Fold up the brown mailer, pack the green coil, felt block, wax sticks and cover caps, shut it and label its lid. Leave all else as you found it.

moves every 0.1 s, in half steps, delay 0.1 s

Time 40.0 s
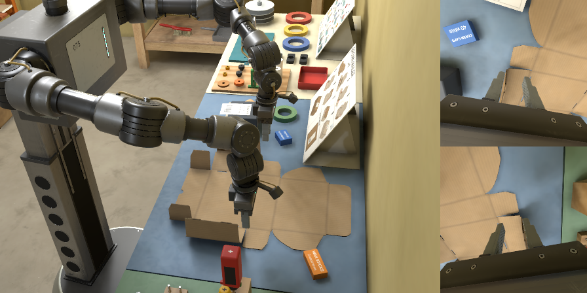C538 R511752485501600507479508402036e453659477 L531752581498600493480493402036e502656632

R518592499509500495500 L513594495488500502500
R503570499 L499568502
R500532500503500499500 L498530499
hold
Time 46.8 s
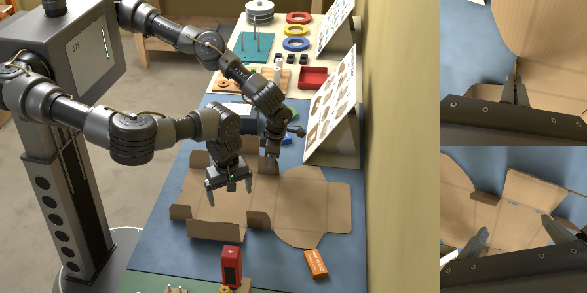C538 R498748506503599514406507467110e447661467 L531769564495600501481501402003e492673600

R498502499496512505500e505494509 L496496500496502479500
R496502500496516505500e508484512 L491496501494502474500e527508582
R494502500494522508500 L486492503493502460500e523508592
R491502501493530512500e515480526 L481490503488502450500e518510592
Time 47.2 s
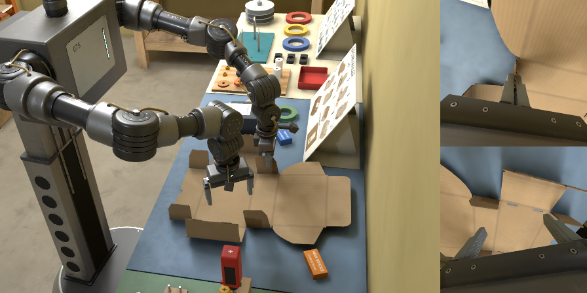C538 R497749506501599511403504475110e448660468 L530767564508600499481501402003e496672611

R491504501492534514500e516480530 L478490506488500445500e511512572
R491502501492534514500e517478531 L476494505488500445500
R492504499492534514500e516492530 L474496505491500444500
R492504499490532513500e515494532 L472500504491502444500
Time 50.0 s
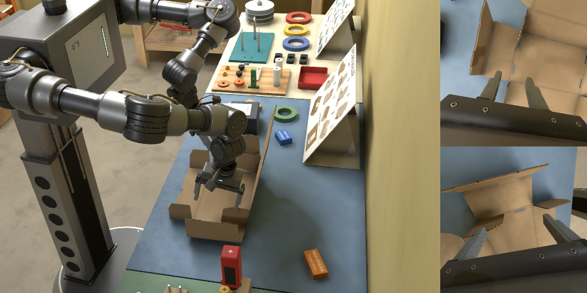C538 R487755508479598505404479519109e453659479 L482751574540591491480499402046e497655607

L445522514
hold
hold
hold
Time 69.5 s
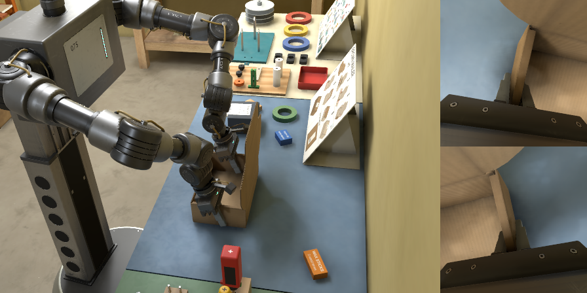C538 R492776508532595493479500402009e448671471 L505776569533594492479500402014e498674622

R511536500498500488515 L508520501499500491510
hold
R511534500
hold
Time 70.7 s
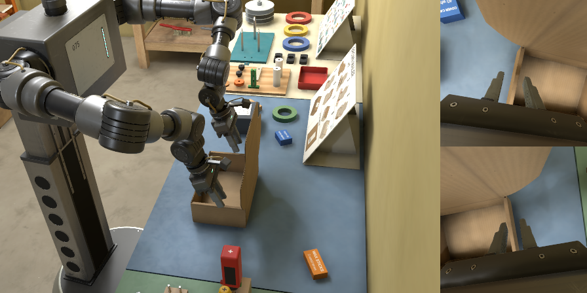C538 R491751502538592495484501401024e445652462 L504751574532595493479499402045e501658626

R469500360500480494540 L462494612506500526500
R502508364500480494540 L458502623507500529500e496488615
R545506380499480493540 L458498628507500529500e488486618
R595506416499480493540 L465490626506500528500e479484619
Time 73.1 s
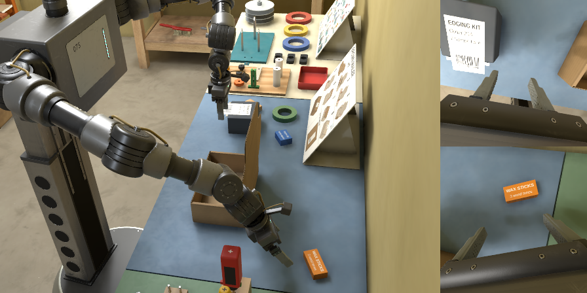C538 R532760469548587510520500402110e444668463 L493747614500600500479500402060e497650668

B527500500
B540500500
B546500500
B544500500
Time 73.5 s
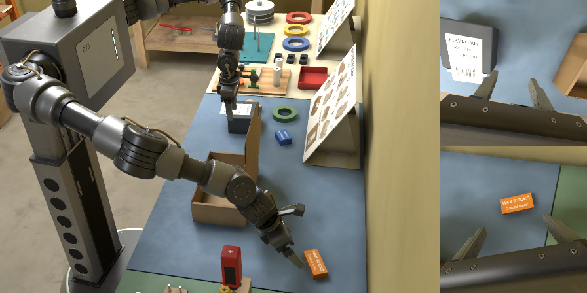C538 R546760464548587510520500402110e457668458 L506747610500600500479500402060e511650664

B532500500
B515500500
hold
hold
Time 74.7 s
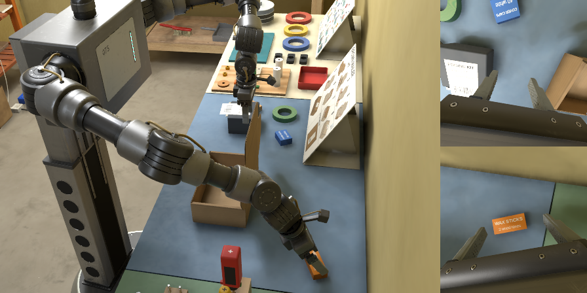C538 R553760461548587510521500402110e465668456 L514747607500600500479500402060e519650661

R505528515
R506554528
R500574530
R500570515499502497486
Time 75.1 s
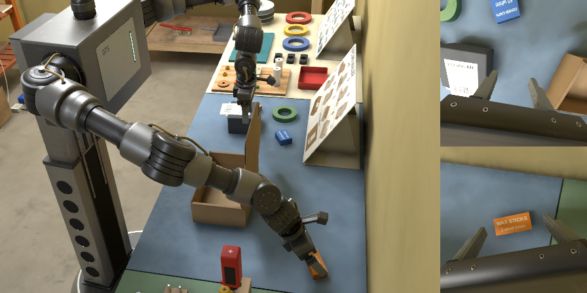C538 R554768465548587511521501402110e466674460 L514747607500600500479500402060e518650661

R498554506
R500532500501500498470
R501514498500500500500
hold
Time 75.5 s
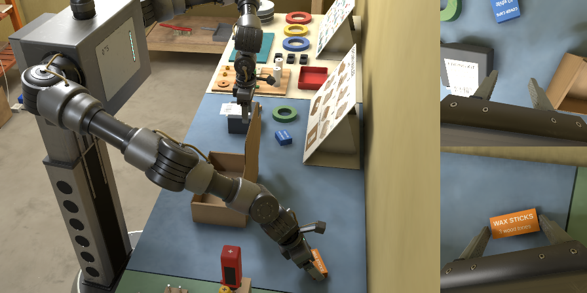C538 R554776466549587511520501402087e467681464 L514747607500600500479500402060e518650661

hold
R500498500
R500484500500500500494
R500464500
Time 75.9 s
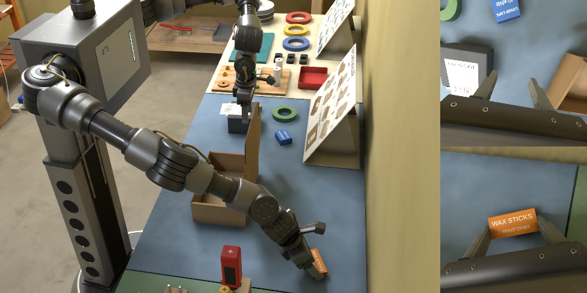C538 R554776466549587510520500402084e467681464 L514747607500600500479500402060e518650661

R501432498
R499412497
R495420481
R492446466
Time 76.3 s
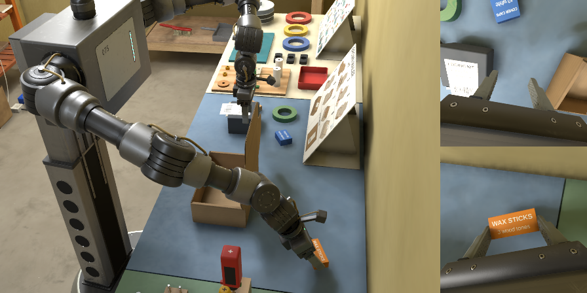C538 R554761465549587510520500402084e465669456 L514747607500600500479500402060e518650661

R493474469
hold
hold
hold
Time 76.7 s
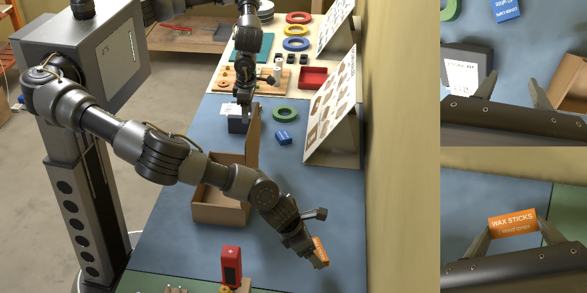C538 R553758461549587510520501402084e464667453 L514747607500600500479500402060e518650661

hold
hold
hold
R499498497
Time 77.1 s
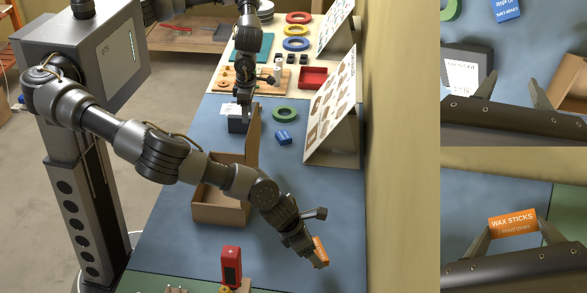C538 R553758461549587510520500402084e464667454 L514747607500600500479500402060e518650661

hold
hold
hold
B499500500
B491500500
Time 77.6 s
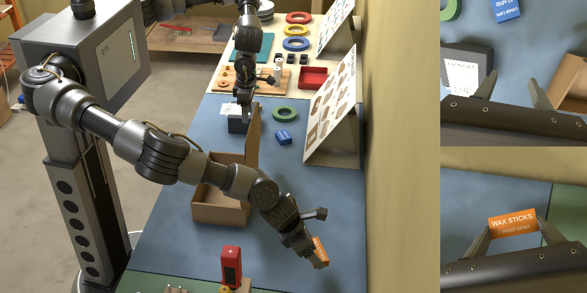C538 R553758461549587510520500402084e464666453 L514747607500600500479500402060e518650661

B476500500
B461500500
B453500500
B455500501
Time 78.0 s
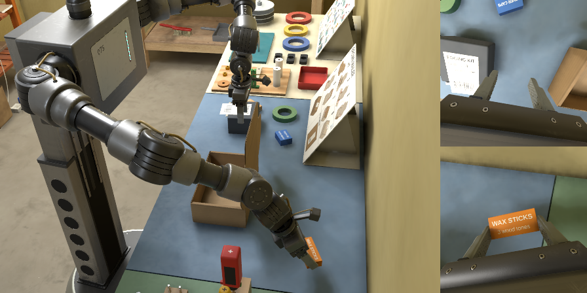C538 R546760463548587511520501402084e456666456 L508748609499600500479500402060e510650664

B465500501
B482500500
hold
hold
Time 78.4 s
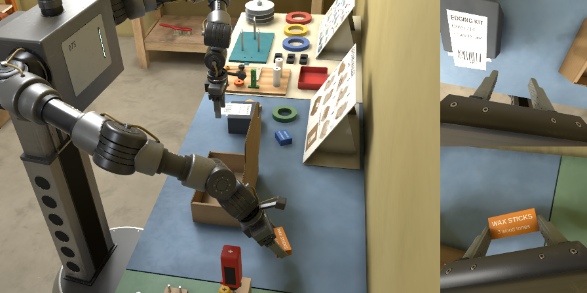C538 R529756469550586510520500402084e442666461 L490746616501600499479500402060e497650669

hold
hold
hold
hold
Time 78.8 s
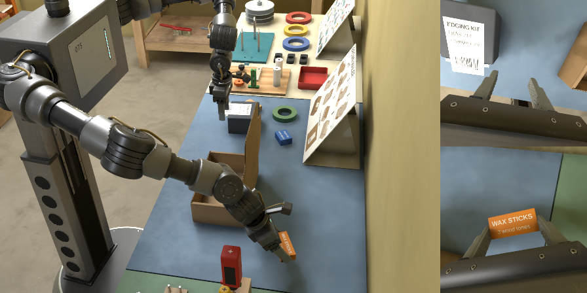C538 R532759468549587510520501402084e443667461 L493747614500600500479500402060e497650668

hold
hold
hold
hold
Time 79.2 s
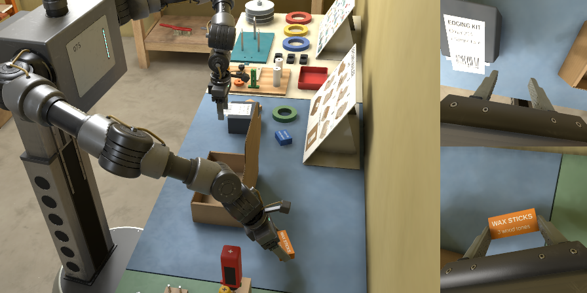C538 R532759468549587510520501402084e442666461 L493748614500600500479500402060e497650668

R448488511500486500500 L543506522500500496492
R400482522500470500500 L591516542499500493500
R366478525500460500500 L619522564499500493500
R363478532502458501500 L610520574499500493500
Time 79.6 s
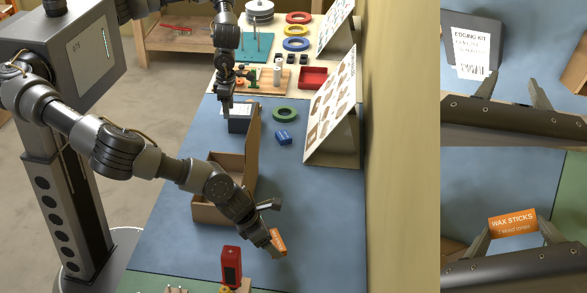C538 R520756470548587515531500405084e433660448 L504749619503600499479500402052e495652674

R364476541502458501500e418472425 L606520585498500490500
R371476555502458501500e426484439 L603522592498498488500
R393478581502458501500e454486464 L602522594498498488500
R416482604502458501500e487484490 L602522594498500490500e487508525
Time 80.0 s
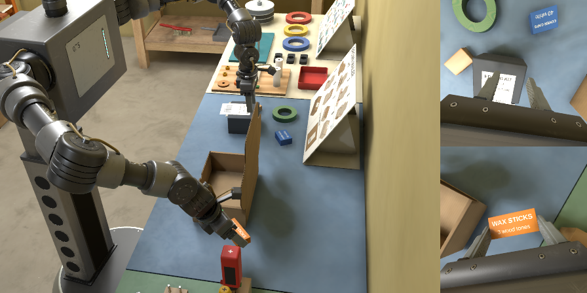C538 R495752479542587527555500417084e419656436 L524753635508600498480500402052e491654682

R449486624500458500500 L602524594498500490500e492508514
R477486635500458500500 L603522597499500491500
R501492639500458500500 L598526597499500491500
R516494639502458501500 L593522590499500491500
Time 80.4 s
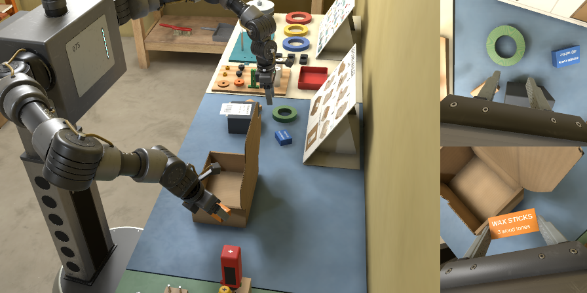C538 R486749499534586537573500432084e423654440 L541757650513599497480499402052e490655684

R526496636500460500500 L560514559499500491500
R528496637500460500500e588498597 L527504524
R527494634500460500500
R528498633500460500500
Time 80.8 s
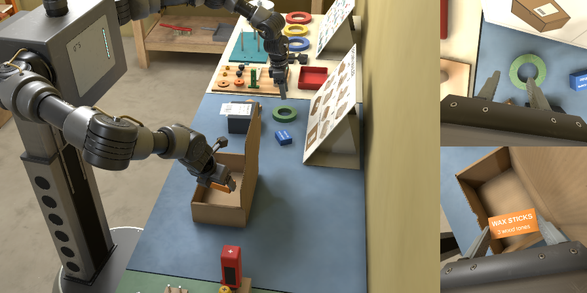C538 R491749526523587545589500455084e440654455 L553760663517598496480500402052e491659682

R524518625500466500500
R523548607501472498500
R516588567501484498500
R506614528
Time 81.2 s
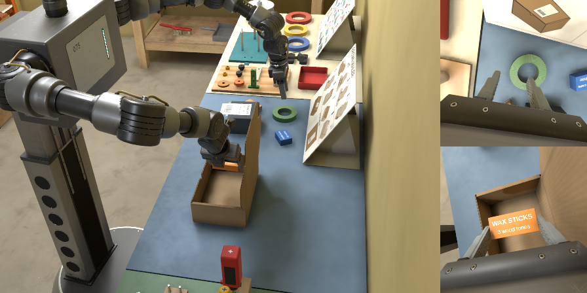C538 R496752550511587549597500477084e452658476 L553760663518598496480500402052e491659682

R499608502
R498584495
R500550496
R499528497500500500515
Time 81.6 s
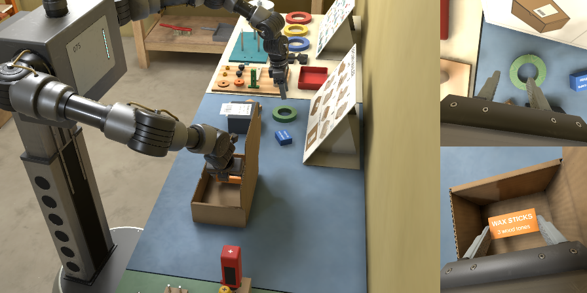C538 R497773553510586549598500480084e453675485 L553760662518598497480500402052e491659682

hold
hold
hold
R499490497
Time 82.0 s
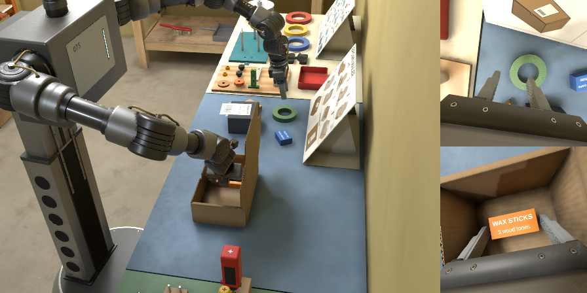C538 R497775553510586549598500480099e453676485 L553760663518598496480500402052e491659682

R500444500
R501392498
R499360487496500500500e505382467
R490364466490500502460e499378465
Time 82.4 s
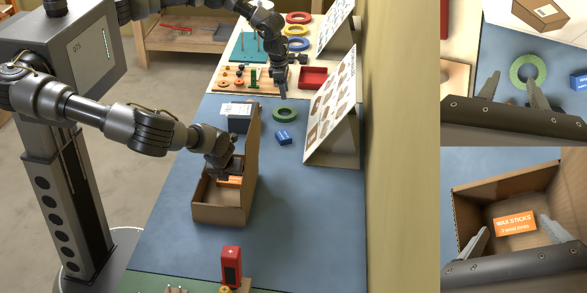C538 R497762553510586549598500480099e454663480 L553760662517598496480500402052e491659682

R485392427483500504460
R477424389479500504460 L500500500
R474446364476500505460
R473452357476500505460
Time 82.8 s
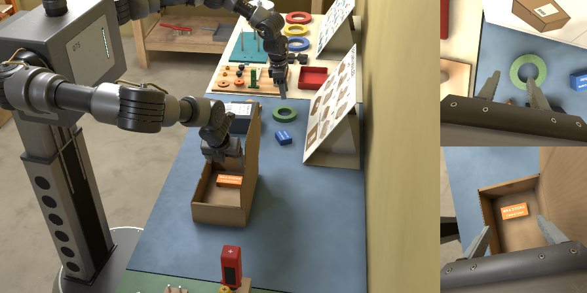C538 R493743538509592539598499479074e449644470 L553760663517598496480500402052e491659682

R472456359476500505469
R470456358475498507500e454448444
R470456358475498507500
R470456358475500507500e452462450
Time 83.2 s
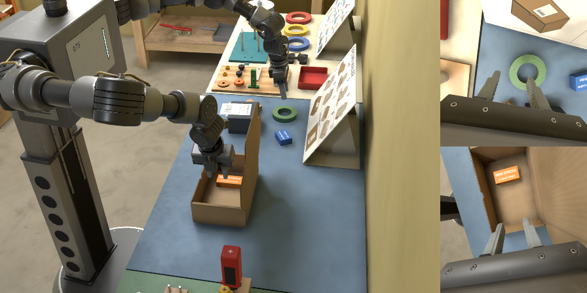C538 R488734511506597525598499480036e440634460 L553760662518598496480500402052e491659682

R471456356476500505500e451466452
R470456358476500505500e453470457
R472456359476500505500e454476459
R473458366476500505500e459476468
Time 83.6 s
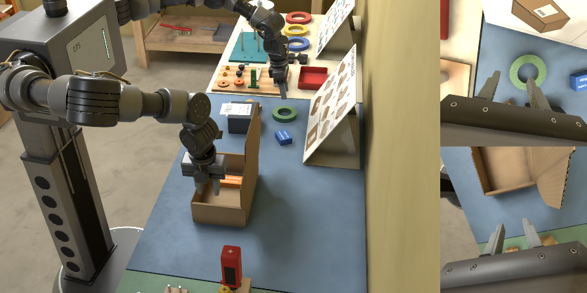C538 R482726484503599510598499480036e431627451 L553760662518598496480500402052e491659682

R482474408483500504500e475486481
R492488458
hold
hold
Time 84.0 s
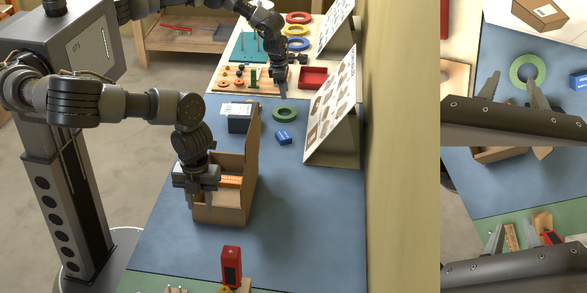C538 R479721469501600501598499480036e427626448 L553760662518598496480500402052e491659682

hold
hold
hold
L498498499
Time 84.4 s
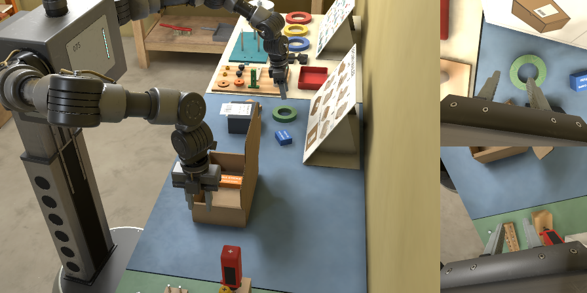C538 R479721469501600501598500480036e427625448 L553760662518598496480500402052e491659682

L498498499
L498498499
hold
hold
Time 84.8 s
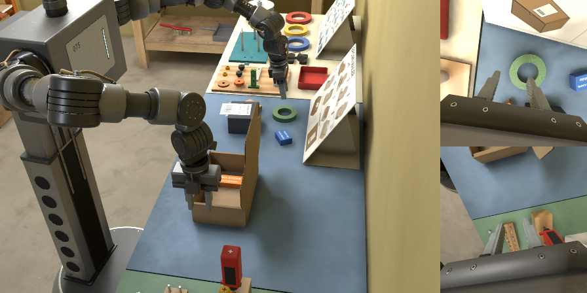C538 R479721469501600500598500480036e427625448 L553760662518598496480500402052e491659682

L501528498
L503560497499500502500
L503582497
R502500501 L505576498500500500482
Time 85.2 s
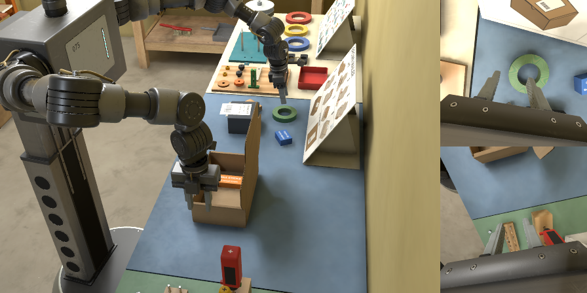C538 R479721469501600500598500480036e427625448 L554769662516599496480500402052e492665678

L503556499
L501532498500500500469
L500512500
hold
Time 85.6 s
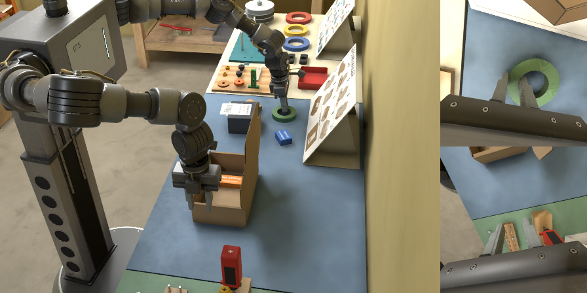C538 R479721469501600501598500480036e427625448 L554776662516599496480500402022e493671675

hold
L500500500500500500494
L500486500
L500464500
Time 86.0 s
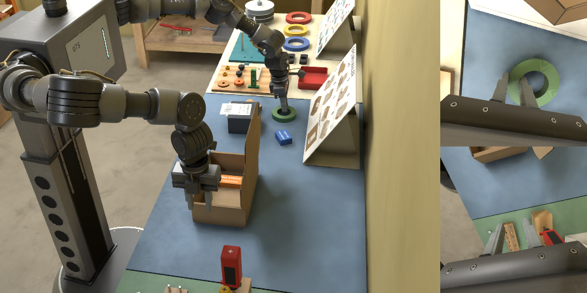C538 R479722469501600501598500480036e427626448 L554776662516599496480500402022e493671675

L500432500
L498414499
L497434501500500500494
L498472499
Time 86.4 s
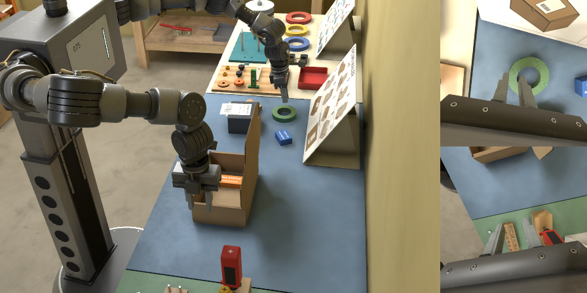C538 R479721469501600501598500480036e427625448 L554762662517598496480500402016e492662680

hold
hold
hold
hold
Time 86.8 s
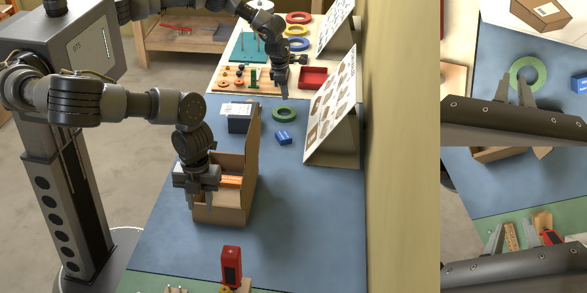C538 R480722469500600501598500480036e427625448 L554762662517599496480500402017e492661680

L496504500500500500534
L496514500
L497530501501500498500
L500544500
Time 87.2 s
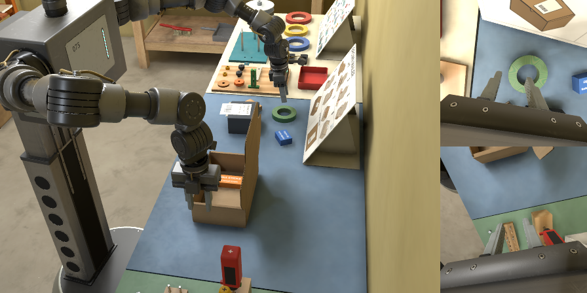C538 R479721469501600501598500480036e427625448 L554765662517598496480500402051e492663680

L498554499
L498556499500500500482
L499546502
L500530500500500500462
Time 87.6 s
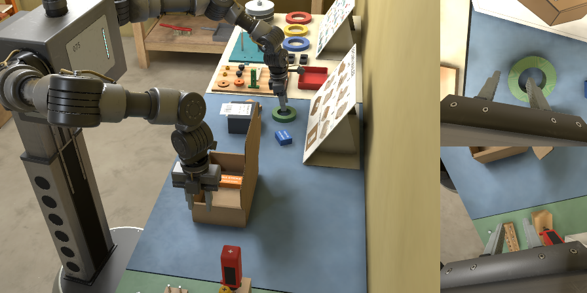C538 R479721469501600501598500480036e427625448 L553775662517598497480500402042e492670676

hold
L500504500
hold
L500500500
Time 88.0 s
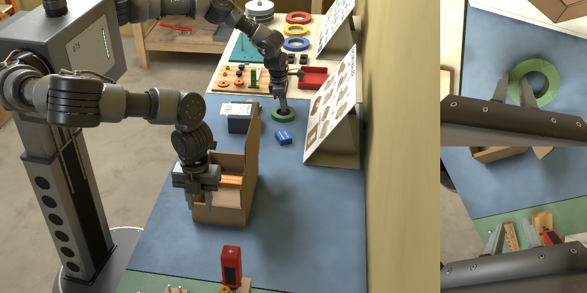C538 R479721469501600501598500480036e427625448 L553777662517598497480500402021e492671676

L500496500
L500488500500500500490
L500470500
L500452500
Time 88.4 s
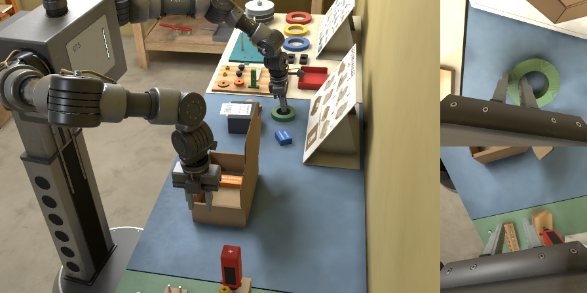C538 R480722469500600501598500480036e427626448 L553776662517598497480500402021e492671676

L498434499
L498428499
L500448500
hold
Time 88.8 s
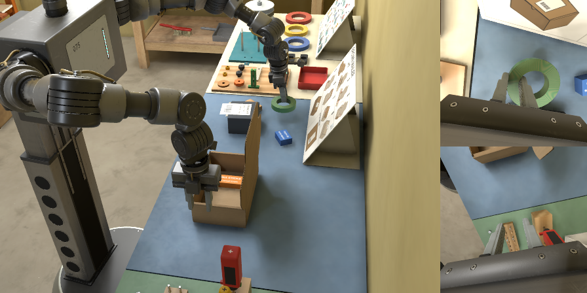C538 R479721469501600501598500480036e427625448 L553764662517598497480500402021e491663680

hold
hold
hold
L491452490
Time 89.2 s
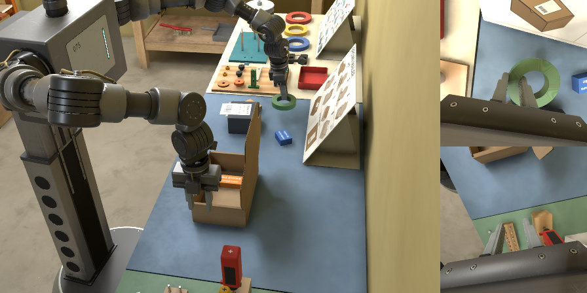C538 R480722469500600501598500480036e427625448 L554763662517599497480500402021e491662681

L478410476
L453410446
L423450419e488462523
L409484400e497478507
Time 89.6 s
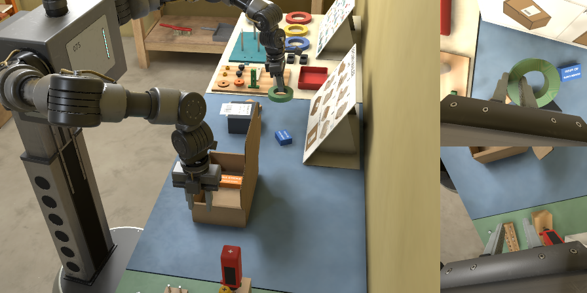C538 R479721469501600501598500480036e427625448 L548750655518598497480500402021e489654686

L408496399
L406502396
L405504396
L406504396
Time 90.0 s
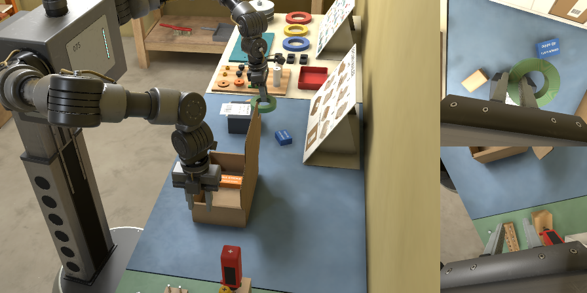C538 R480721469500600500598500480036e427625448 L528749634517598497480500402021e490652683

L407502395
L410502394e535502421
L414502389e539504406
L422502385e539502389
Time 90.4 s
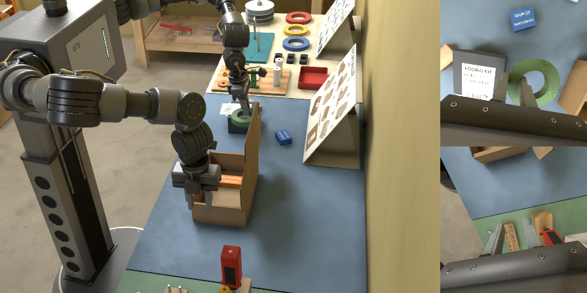C538 R479721469501600500598500480036e427625448 L512749616517598497480500402021e495653674

L430500380e534506376
L441498376e528502364
L449498371
L462498367
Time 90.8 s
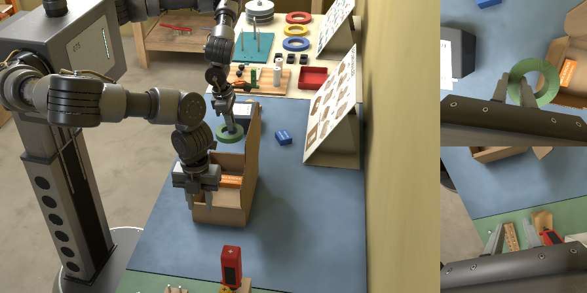C538 R479721469501600500598500480036e427625448 L499750593517598497480500402021e501654651

L469496366e498490354
L477496361498500499500e485480353
L486494362e476482360
L489494364e469498375
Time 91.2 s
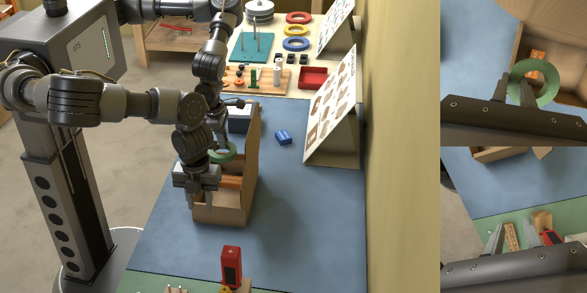C538 R480721469501600500598500480036e427625448 L493749567517598497480500402021e501653622

L492498367e462506383
L492522378
L494554398
L496592436
